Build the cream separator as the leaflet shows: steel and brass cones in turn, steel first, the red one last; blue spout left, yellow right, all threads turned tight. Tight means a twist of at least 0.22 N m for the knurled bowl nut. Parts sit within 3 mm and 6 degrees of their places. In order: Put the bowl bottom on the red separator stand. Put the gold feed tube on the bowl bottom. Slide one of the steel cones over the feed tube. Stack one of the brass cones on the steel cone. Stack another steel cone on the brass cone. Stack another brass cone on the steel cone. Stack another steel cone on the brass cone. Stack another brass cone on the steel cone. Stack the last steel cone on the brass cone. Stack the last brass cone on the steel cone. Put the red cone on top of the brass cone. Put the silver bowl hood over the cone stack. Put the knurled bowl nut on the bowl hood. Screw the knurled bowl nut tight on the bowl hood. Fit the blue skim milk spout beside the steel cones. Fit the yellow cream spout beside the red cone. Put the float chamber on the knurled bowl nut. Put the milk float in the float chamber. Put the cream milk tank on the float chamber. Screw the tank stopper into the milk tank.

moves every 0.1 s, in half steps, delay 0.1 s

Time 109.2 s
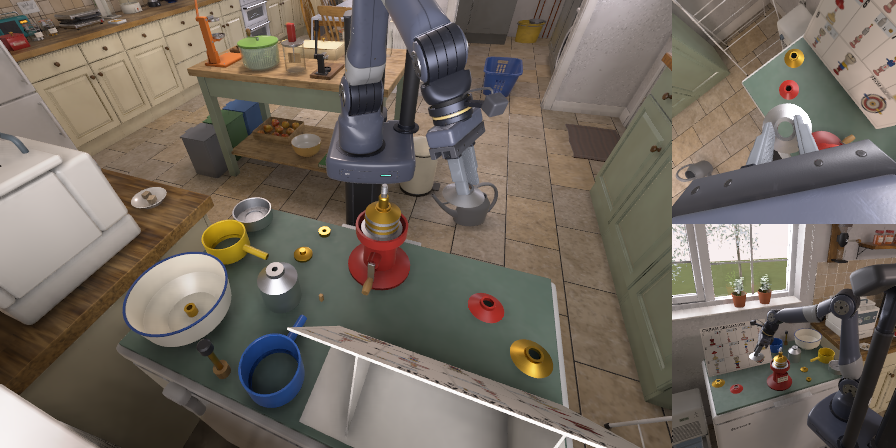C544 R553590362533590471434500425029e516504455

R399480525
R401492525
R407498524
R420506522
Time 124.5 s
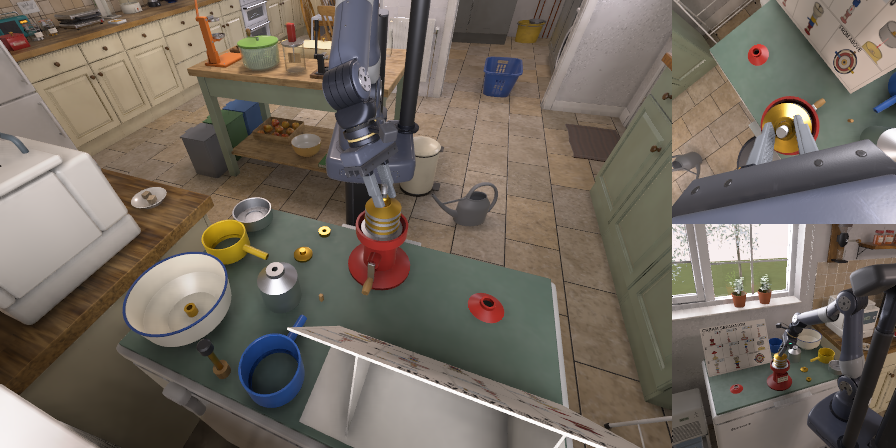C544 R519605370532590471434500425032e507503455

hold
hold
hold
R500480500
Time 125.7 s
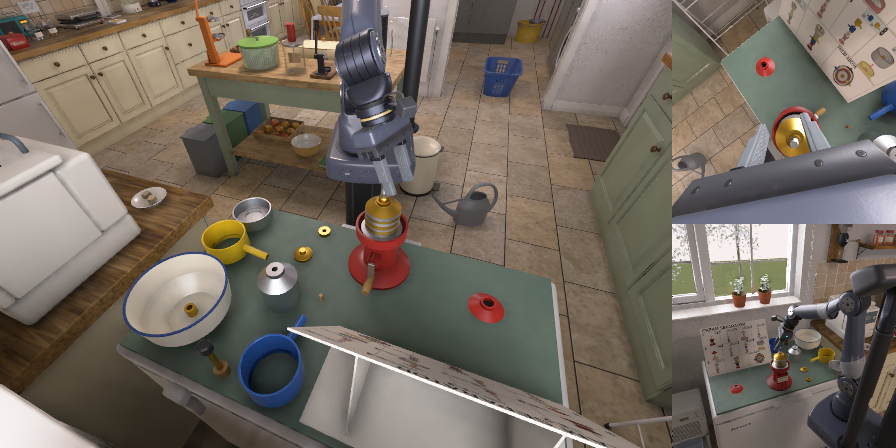C544 R526595366532590471434500425047e509502459

R565562463
R567564462
R565562463
R565562463
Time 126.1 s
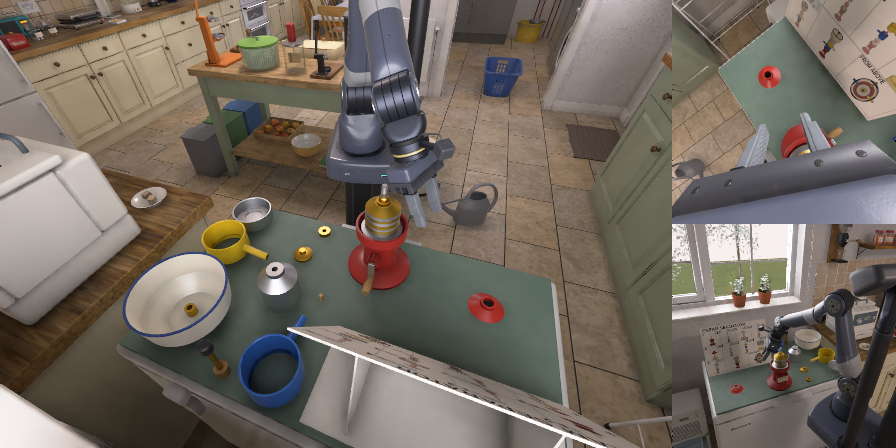C544 R541609358532590472434500425047e513507445

R567564462
R565564463
R563562463
R565562463
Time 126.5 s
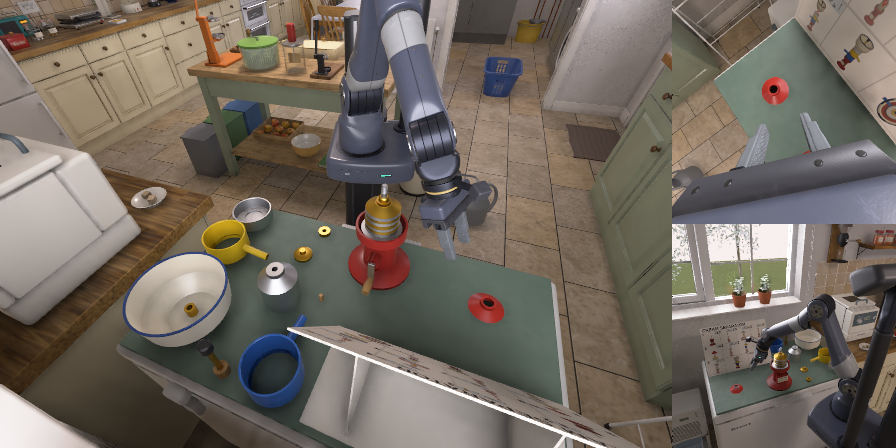C544 R554621350532590472434500425047e521515430

R563562463
R561560465
R554552469
R541538477
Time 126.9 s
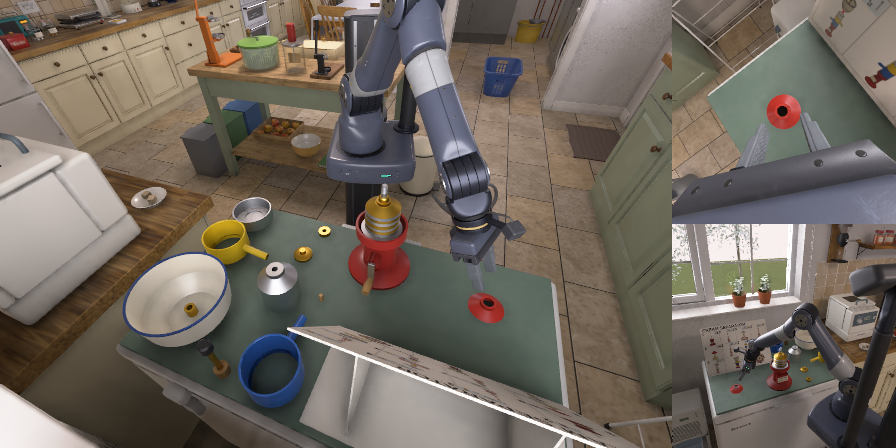C544 R570637341532590472434500425047e530526418

R528526485
R511510494
R502502500
hold
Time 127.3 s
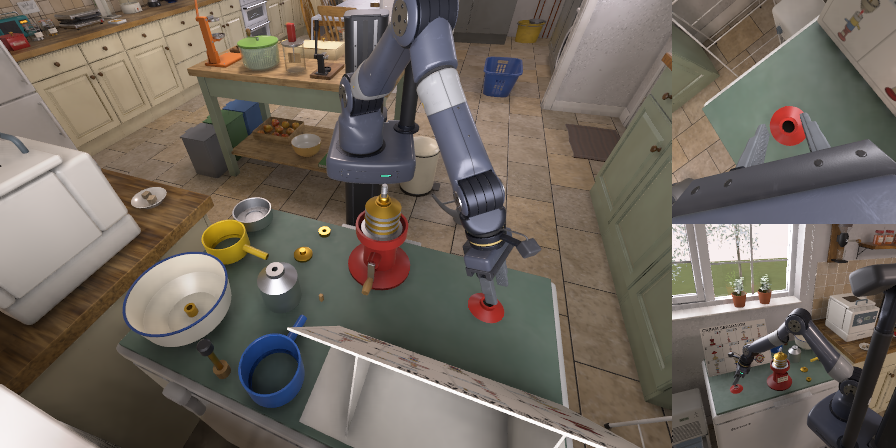C544 R576642338533590471434500425047e534533413

hold
hold
hold
R497496505
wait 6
R498514500
R498532500500500500495
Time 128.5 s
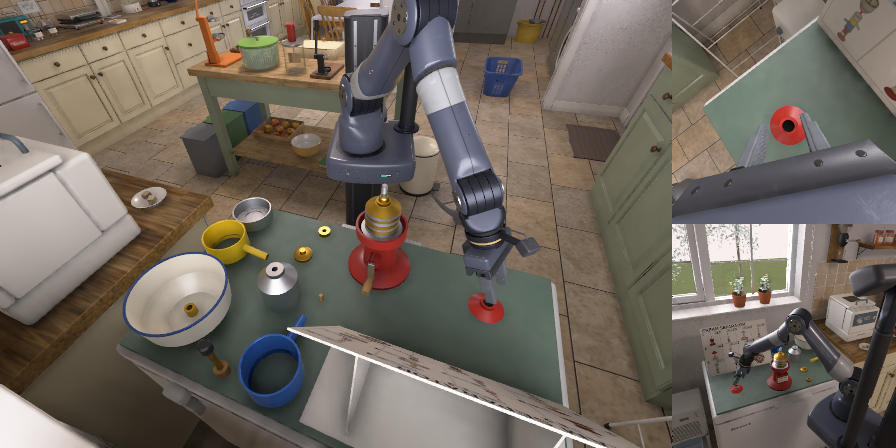C544 R575642338533590471434500425047e534532413

R498540502
R498536502498500500494
R498532502
R498522502500500498500
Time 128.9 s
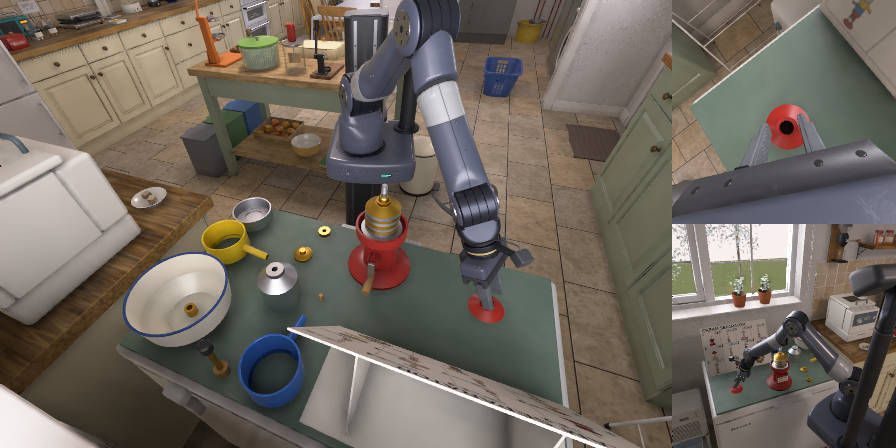C544 R575650338532590471434500425040e535537410

R498510502
R498500502500500500500
hold
R498498502500500500460
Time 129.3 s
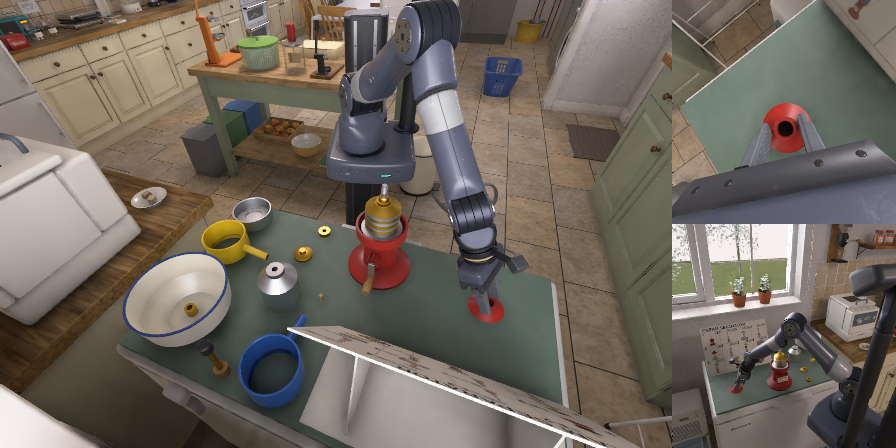C544 R575653338533590471434500425040e536539409

hold
hold
R498498502
hold
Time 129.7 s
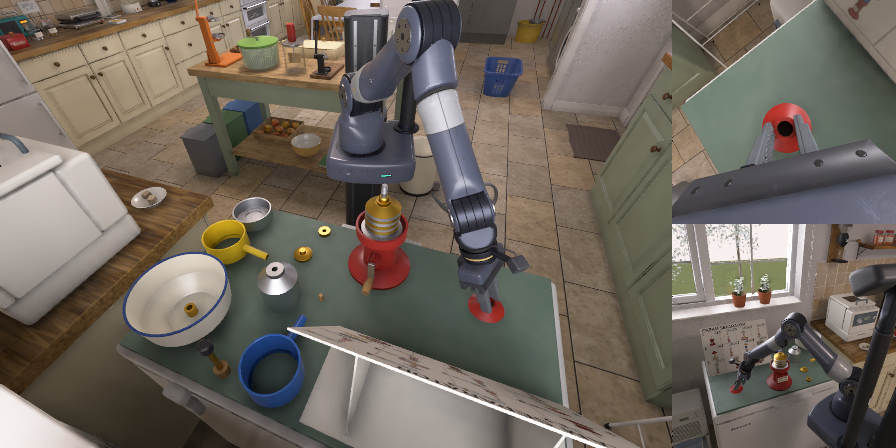C544 R575653338533590471434500425029e536539409

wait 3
R498478502
R494456503
R487434508
R478418514
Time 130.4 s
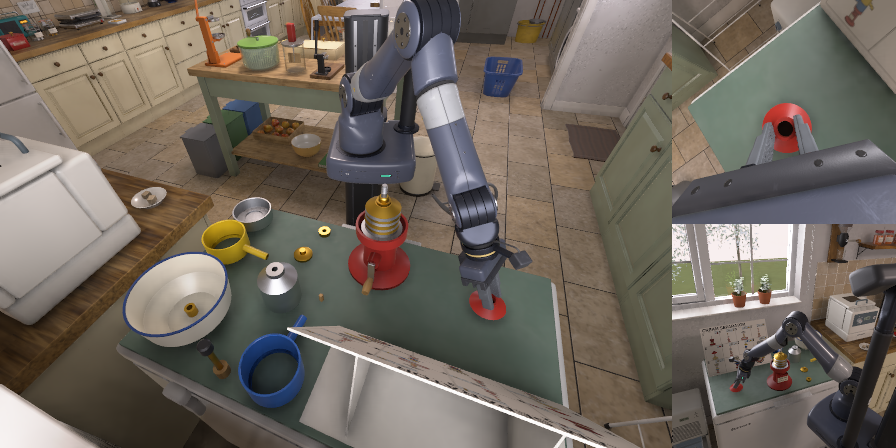C544 R575649338533590471434500425029e535536411

R467410520
R458410525
R454410528
R452414528
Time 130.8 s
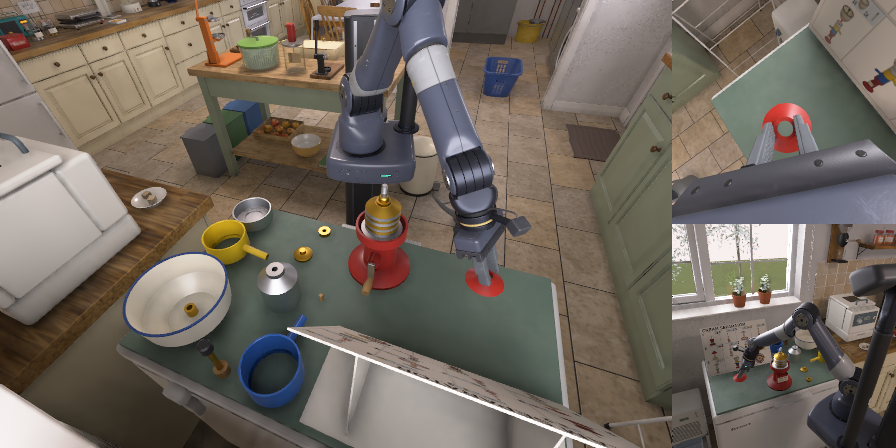C544 R569630342533590471434500425029e529523421

R450414531
R448414531
R446418531
R445418532
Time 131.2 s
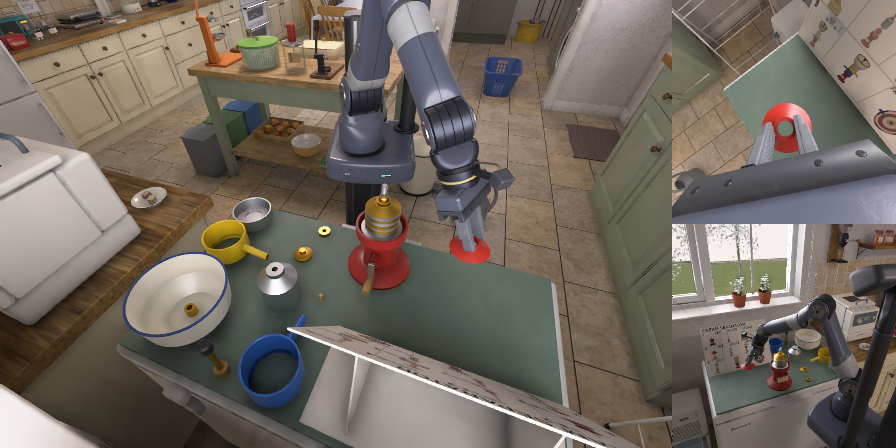C544 R558612348533590471434500425029e521513434

R443420534
R441426536
R434432540
R430442542
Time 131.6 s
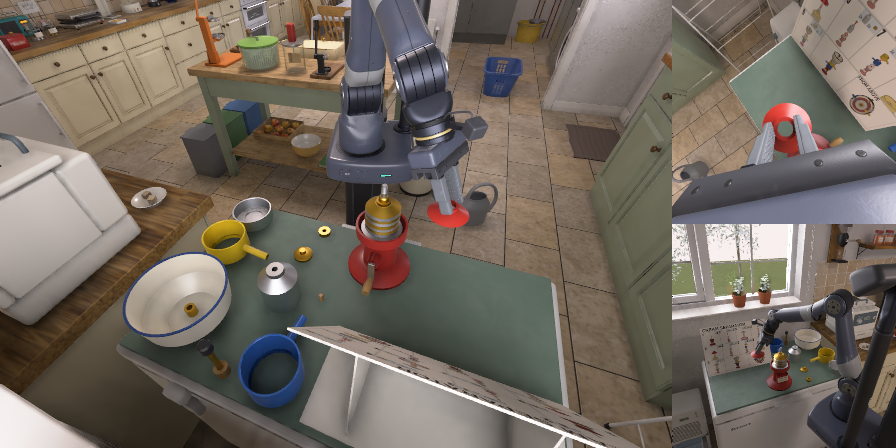C544 R545594355533590471434500425029e515506448

R423462546
R419480548
R424492545
R434502540
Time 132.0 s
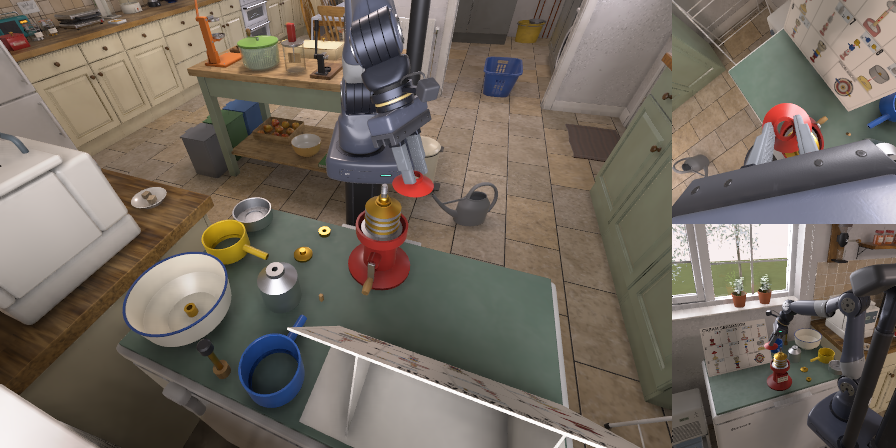C544 R528586365533590471434500425029e510502460

R459514523
R480520512
R493514505
hold
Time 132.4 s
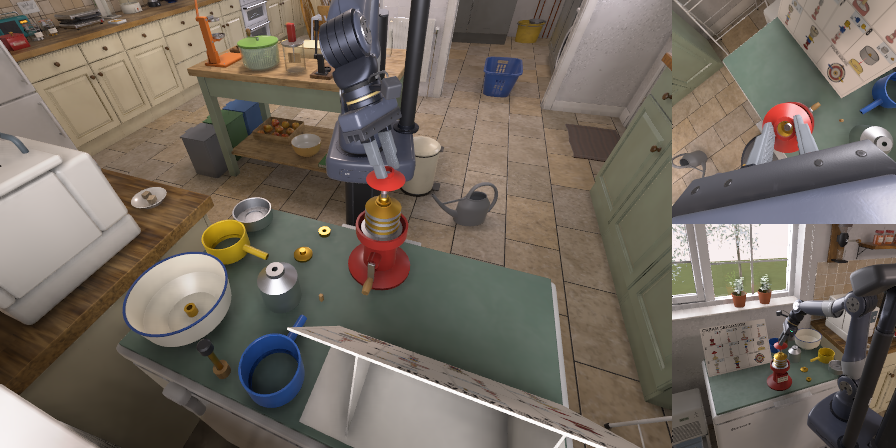C544 R519588370533590471434500425029e508501464

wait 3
R500500500
R500500498
hold
hold
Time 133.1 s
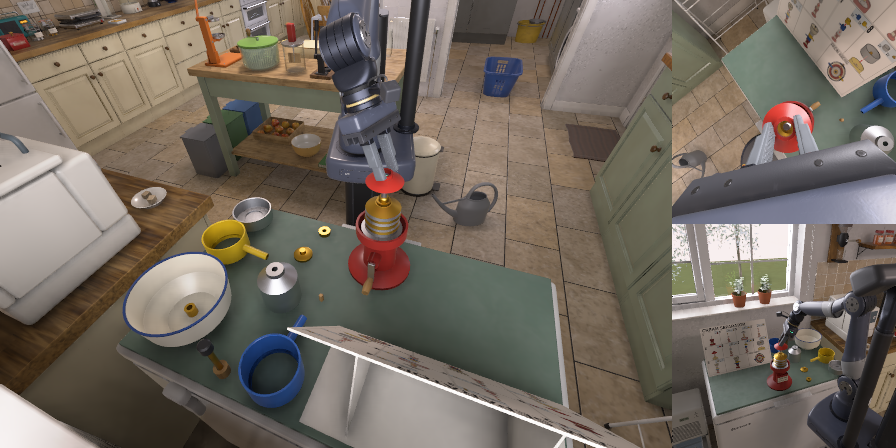C544 R518589370533590471434500425029e508501463

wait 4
R501512504
R501526504
R501542504
R500552502
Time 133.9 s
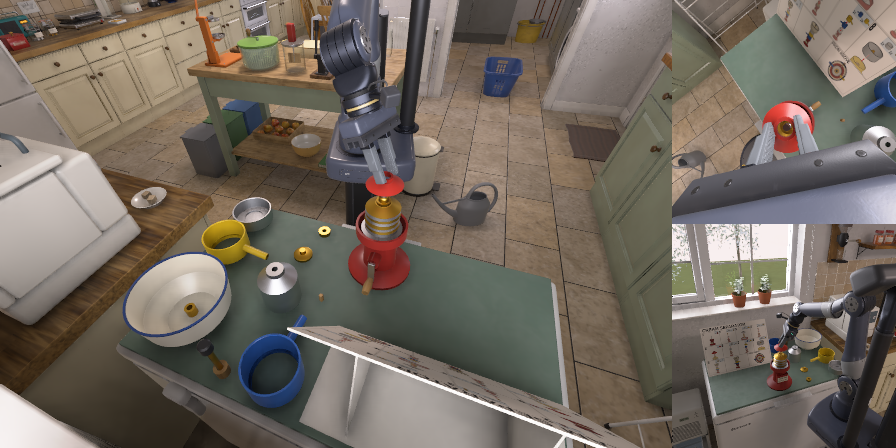C544 R519591370533590471434500425029e508502462

R500544502
R498530500498500500500
R498520502
R498518502
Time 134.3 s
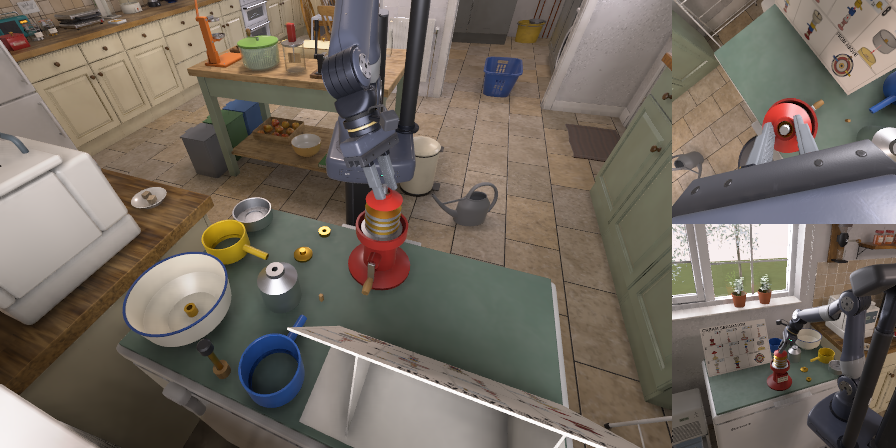C544 R519601370533590471434499425029e508503458

hold
hold
hold
R500500502500500500518
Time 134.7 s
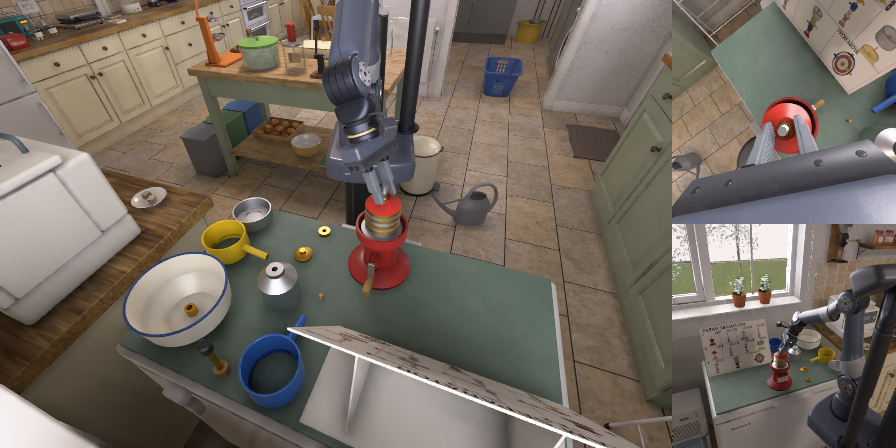C544 R519603370532590470434499425029e508503457

hold
hold
hold
hold
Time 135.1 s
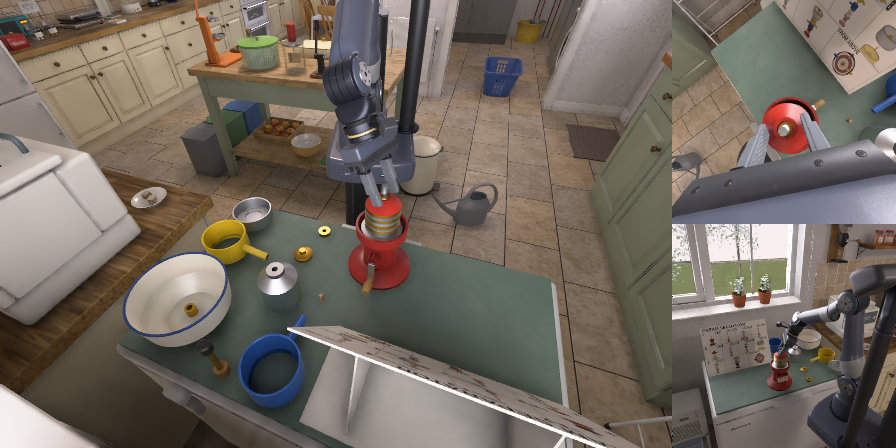C544 R519603371532590470434499425047e508503457

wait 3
R498480500
R498462500
R498452500
R496452499
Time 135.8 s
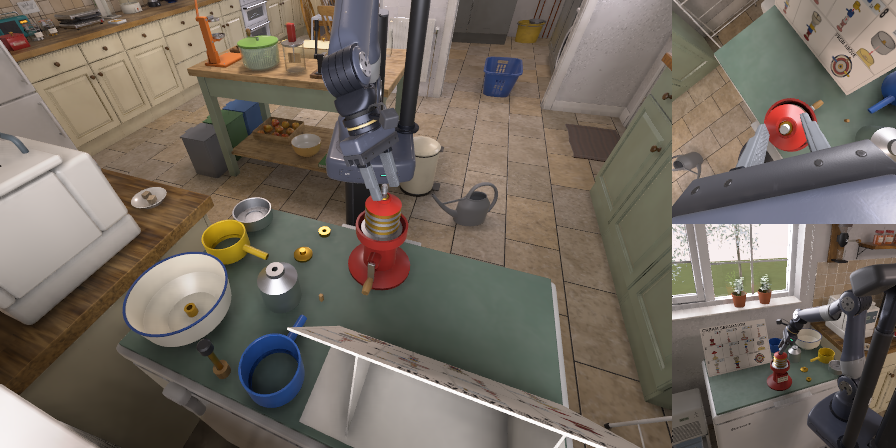C544 R519600371532590470434499425047e508502459

R481466495
R461480488500500500503
R437494478
R420502471
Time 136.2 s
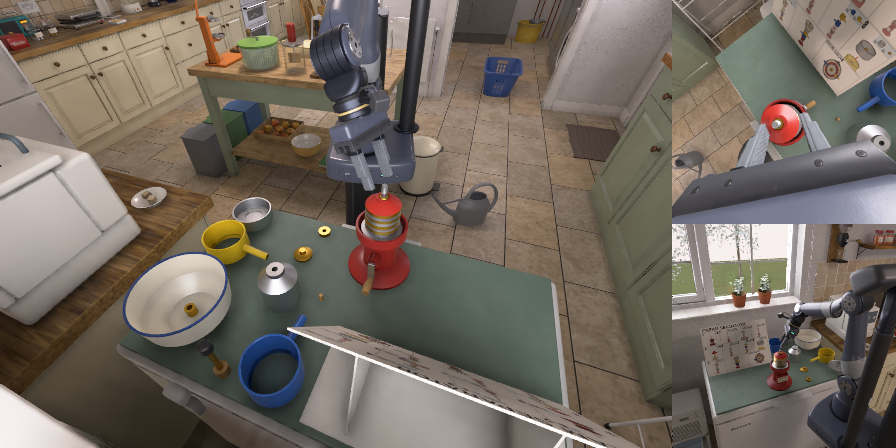C544 R513592368532590470434499425050e507502461

R414514470
R412526470
R416536472
R418544471500500500503
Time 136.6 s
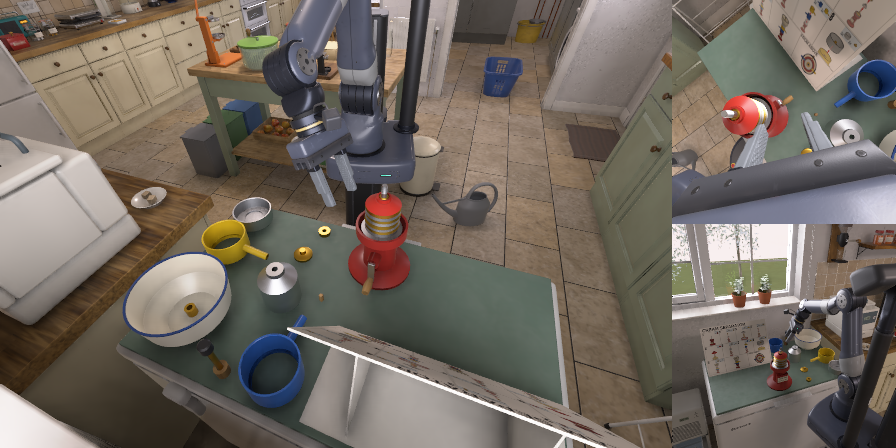C544 R494596361533590471434499425050e501505451

R422552473
R425556474
R425558476
R429558477
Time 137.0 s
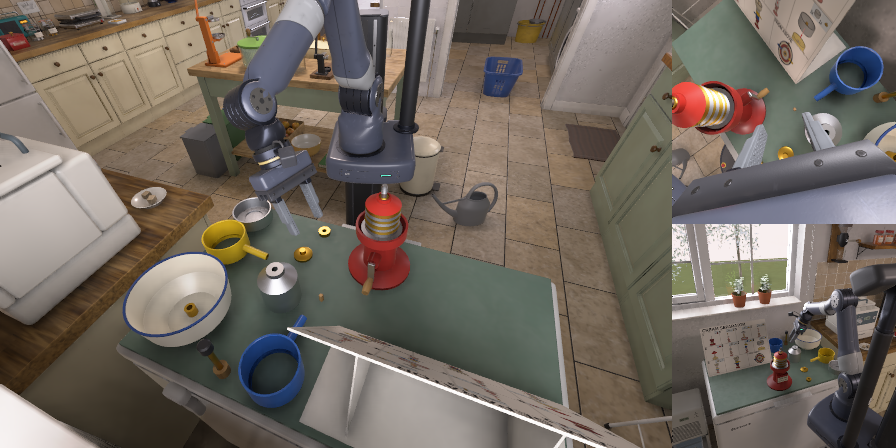C544 R479606355533590471434500425053e491512439

R435556478500500500500
R440550480500500500503
R453538486
R470526491
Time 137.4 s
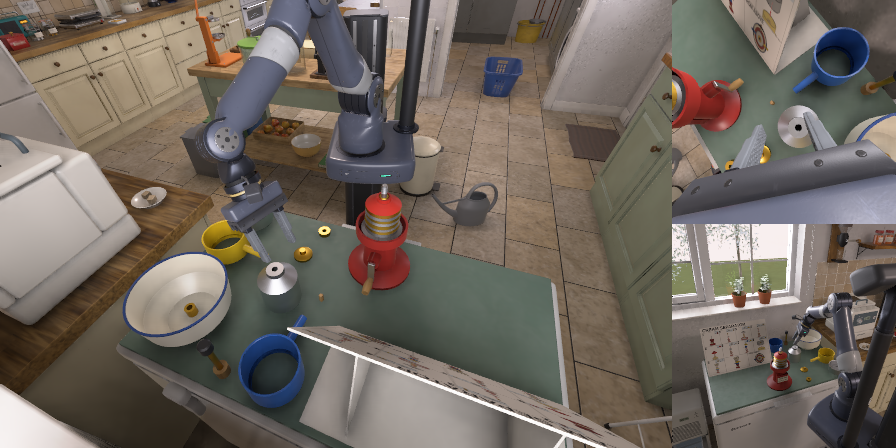C544 R463619349533590471434500425056e480521429

R485512496
hold
hold
hold
hold
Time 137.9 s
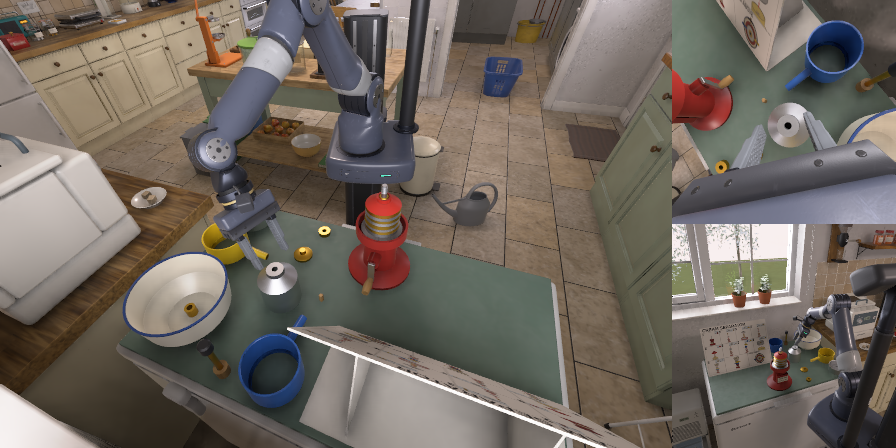C544 R460622348533590471434500425056e477525426

hold
hold
hold
R503498504
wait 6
R498514500500500500497
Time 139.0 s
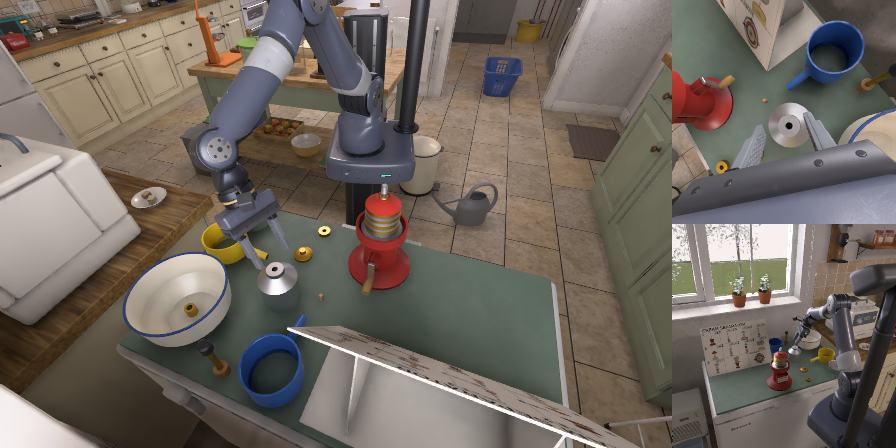C544 R460622348533590471434500425056e478524426

R498532498500500500493
R498540498
R500538500
R500532502
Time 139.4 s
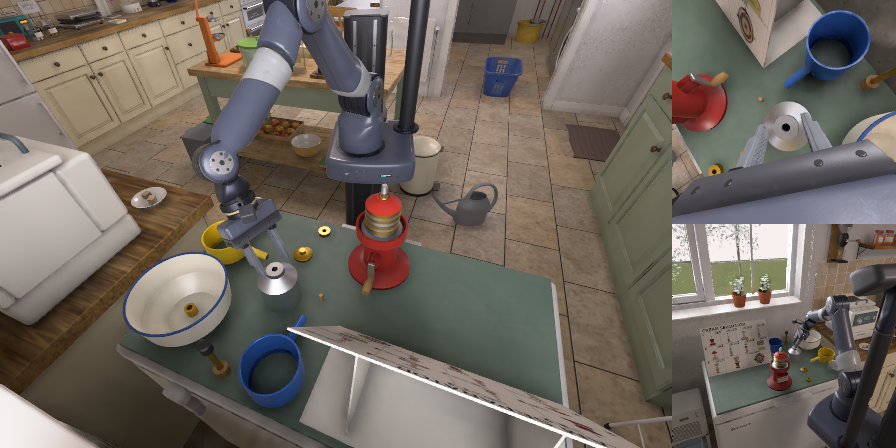C544 R460629347533590471434500425049e476527424

R500522502
hold
R500502502500500500497
R500498502
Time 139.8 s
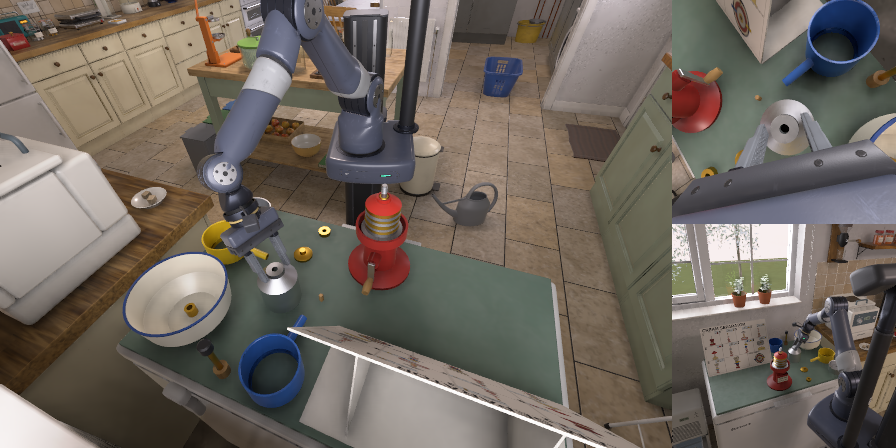C544 R460633348533590471434500425049e475529422

R500498502500500500460
R500498502500502500460
R500498502500502500461
R500500502500500500500
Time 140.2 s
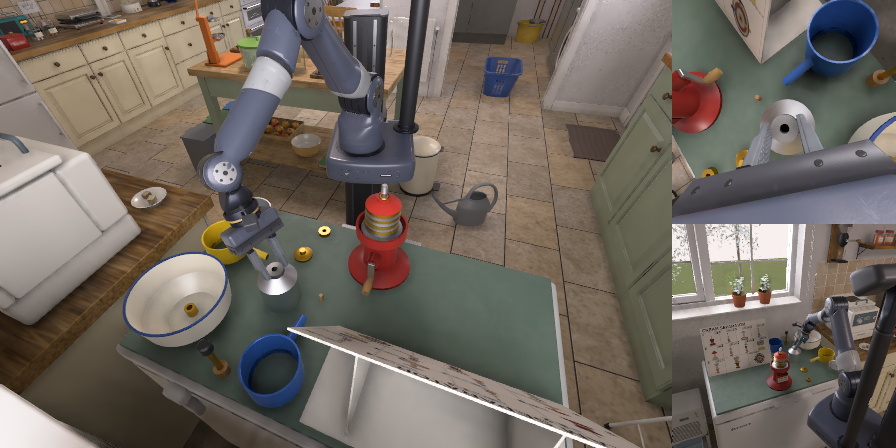C544 R460633348533590471434500425037e475529422

hold
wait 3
R500480502
R502458502
R511432504
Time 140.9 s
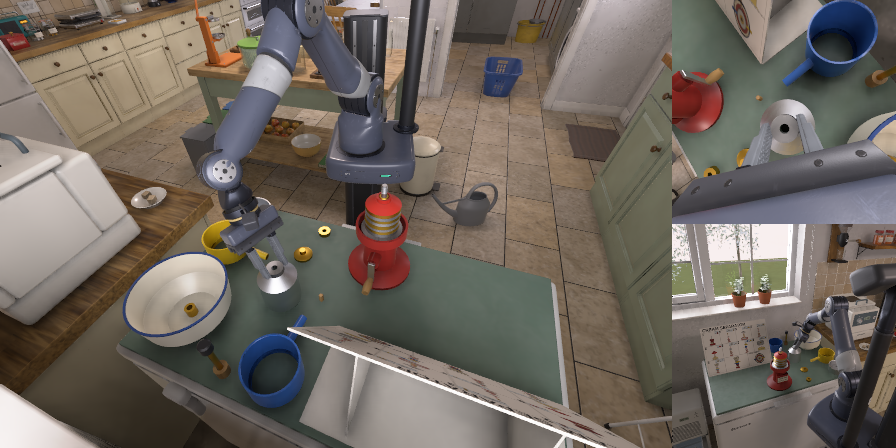C544 R460631348533590471434500425037e475529423

R522414508
R533408515
R539408516
R545408517
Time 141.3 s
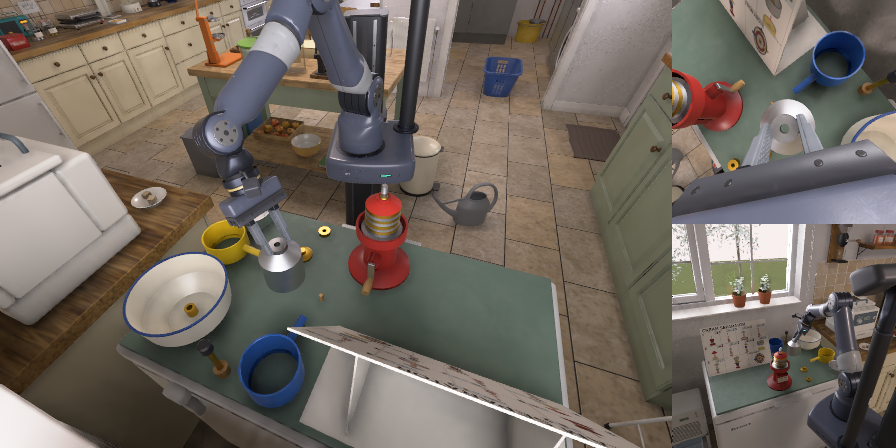C544 R465613350533590471434500425037e481520430

R550410520
R552412522
R552416522
R552416520
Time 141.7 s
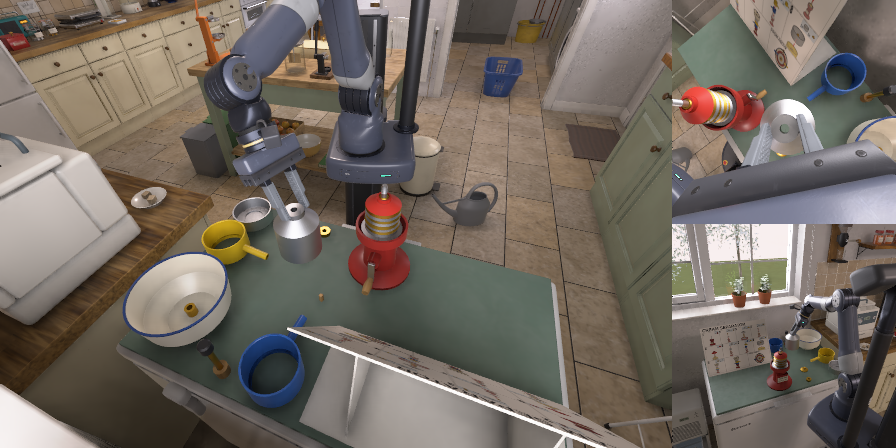C544 R476594354533590471434500425037e490511440

R556416521
R559420523
R563422524
R567430525
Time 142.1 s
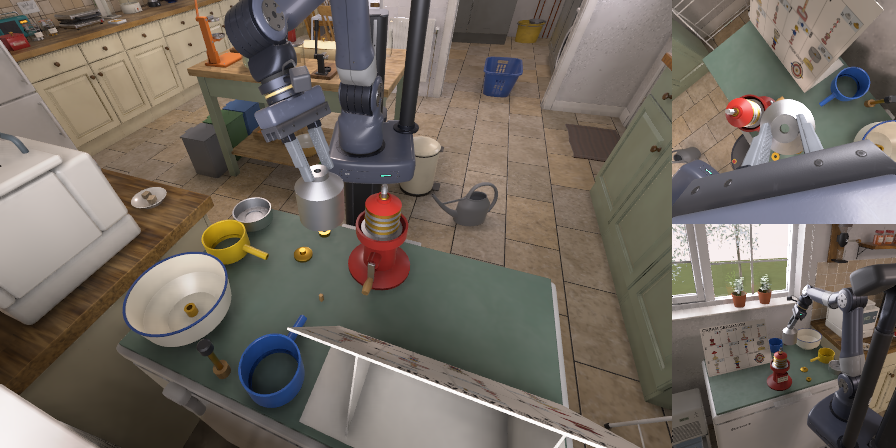C544 R489577359533590471434500425037e499505451

R574438528
R580460531
R587476534
R580490531
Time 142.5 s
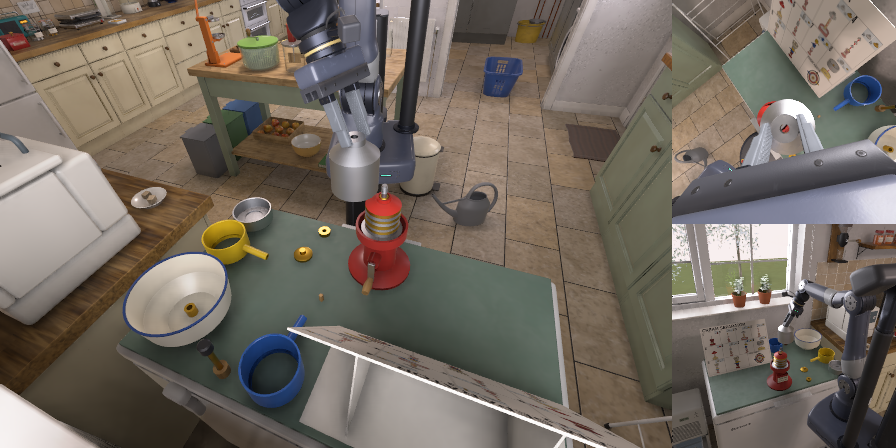C544 R506566365533590471434500425037e506502462

R566498527
R539510516
R518516509
R505510503
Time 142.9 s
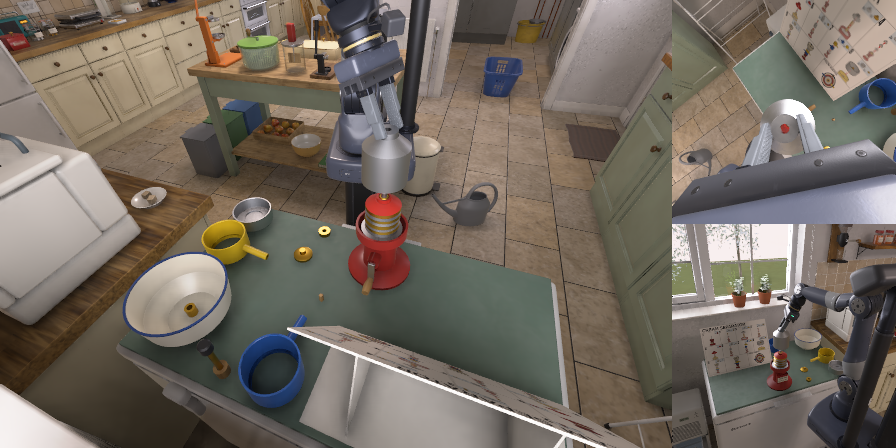C544 R518567370533590471434500425037e509501470

R500502502
hold
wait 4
R496498501
hold
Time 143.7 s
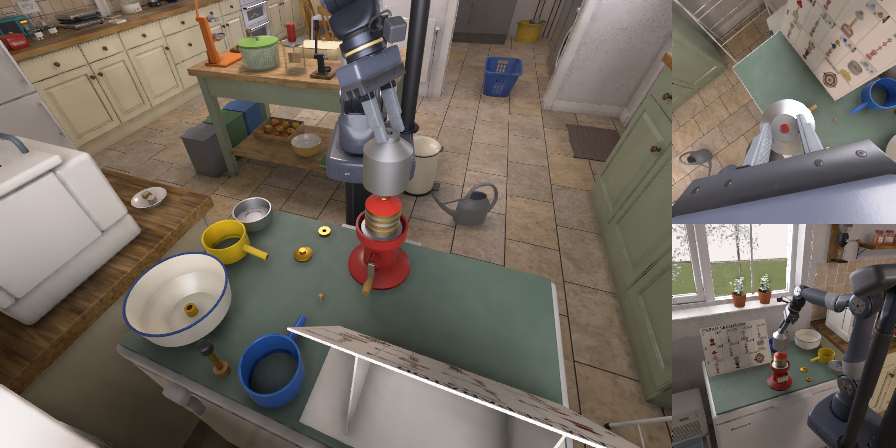C544 R519568371533590471434500425037e509501470

hold
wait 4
R498508502
R500524502
R500540502
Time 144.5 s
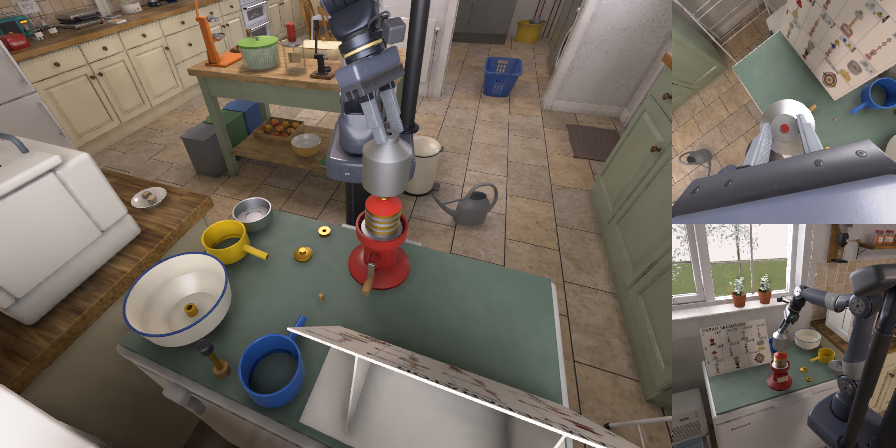C544 R518569370533590471434500425037e509501469

R498548502
R498540502
R498528502
R498520502
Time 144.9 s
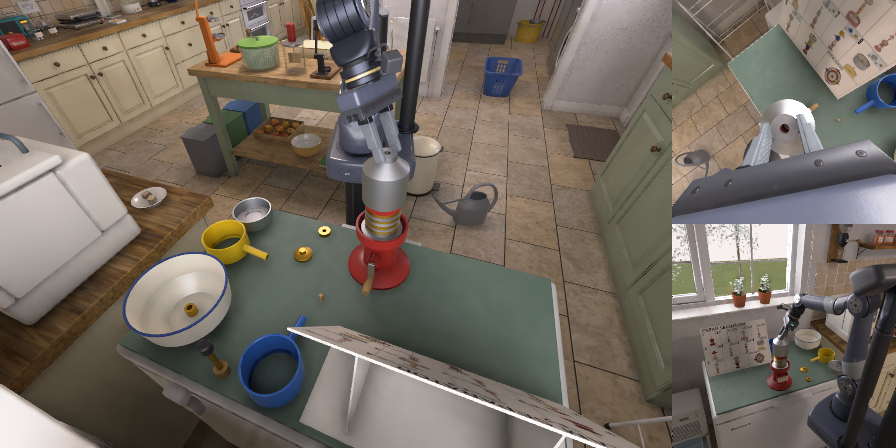C544 R518578370533590471434500425037e509501467

R498518502
R498526502
R498536502
R500540502
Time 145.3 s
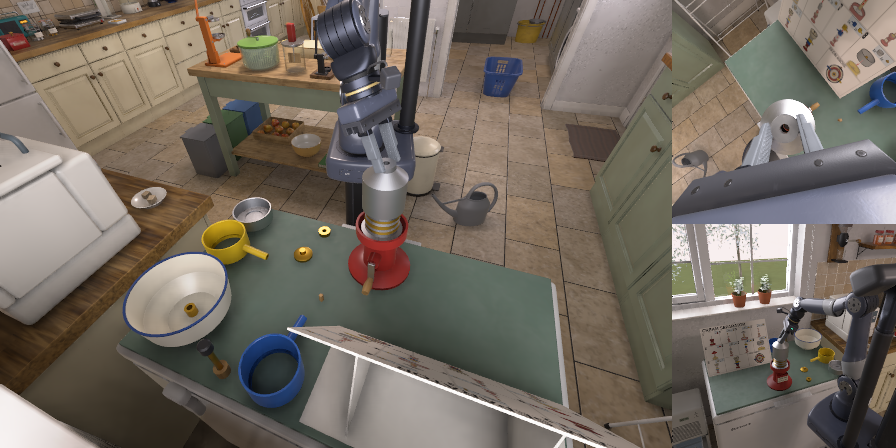C544 R518585370533590471434500425037e508501465

R500536502
R498528502
R498520502
R498518502
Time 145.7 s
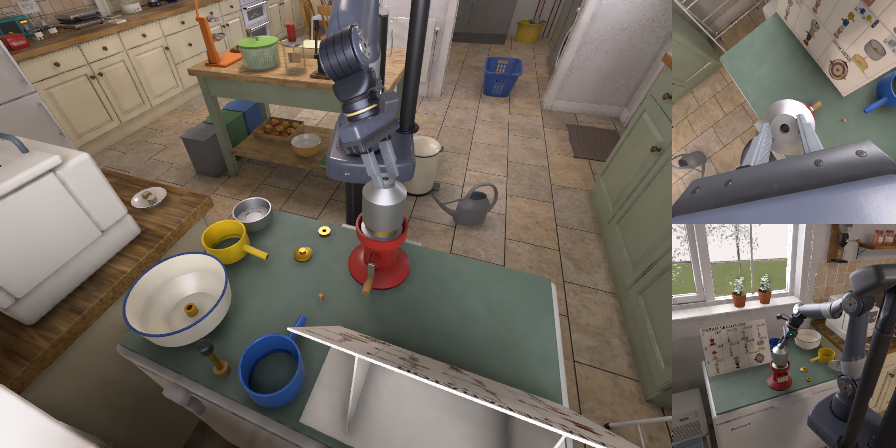C544 R518593370533590471434500425037e508502462

R498520502
R498520502
R498516502
hold
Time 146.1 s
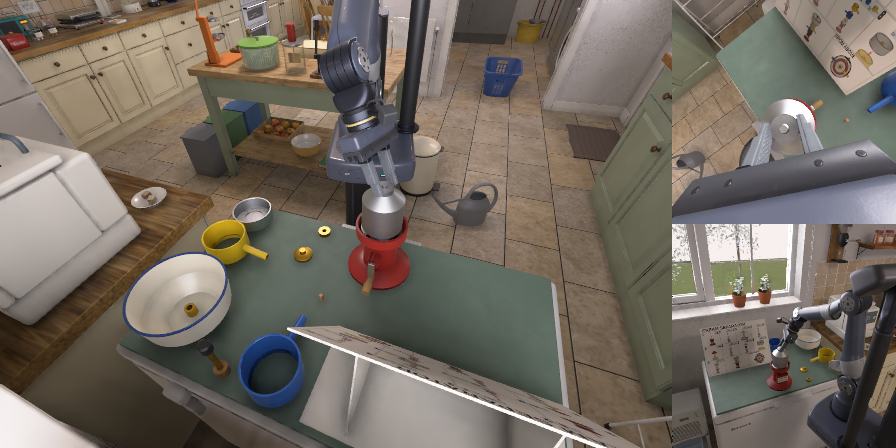C544 R518598370533590471434500425037e508502459

R498500502
hold
hold
R500500502500500500517
hold
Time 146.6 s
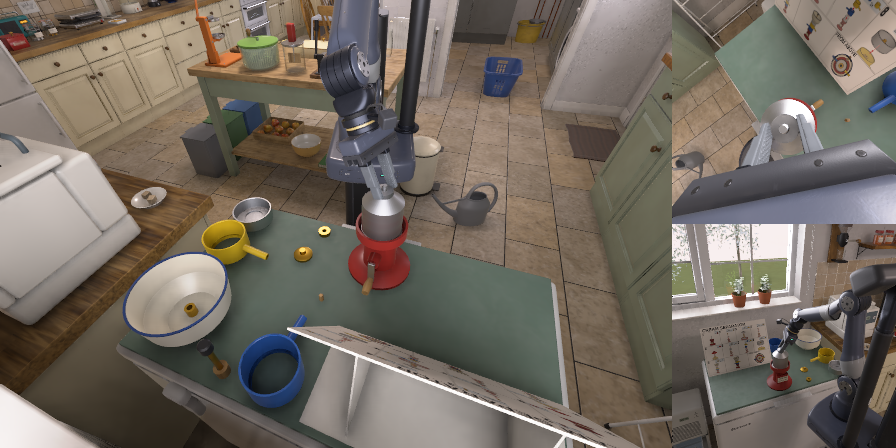C544 R518599370533590471434500425037e508502458

hold
hold
hold
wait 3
R498480500
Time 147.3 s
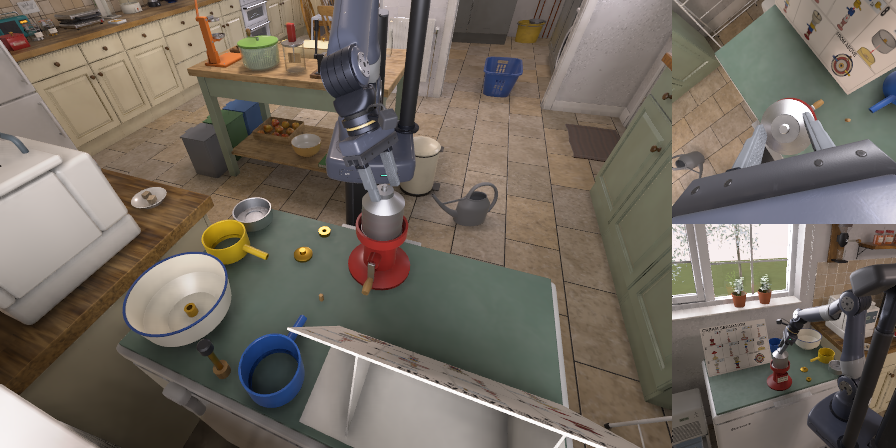C544 R519600371533590471434500425054e508502458

R498464500
R498466502500496502500
R495476505500492502500
R484486515502486502500
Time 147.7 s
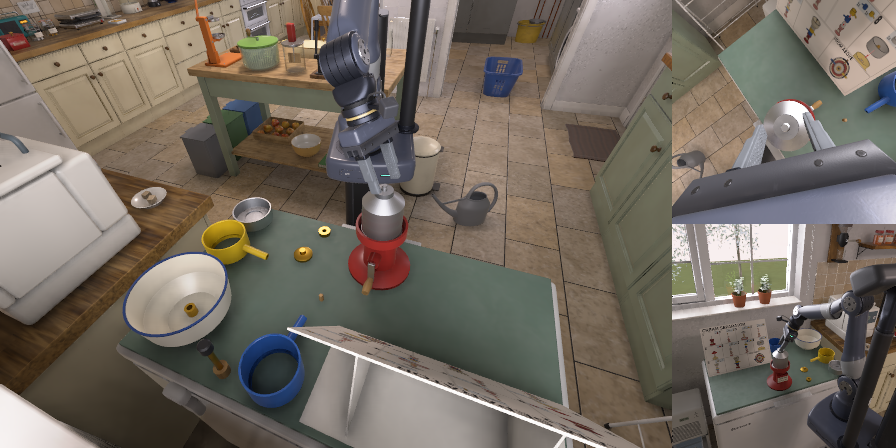C544 R518594371533590472435500424054e508502461

R476490524505482503500
R469494530505478505500
R467500532503474506500
R470506529503472508500
